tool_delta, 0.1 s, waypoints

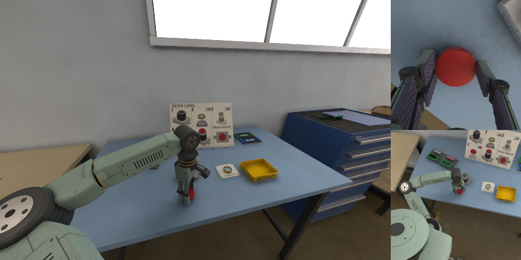R -28 444 366, 0 100 -1, 45 1 89, 49. Base. Camera 475, 0 42 91, 100 0 0

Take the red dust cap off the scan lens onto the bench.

R500500510500500500492
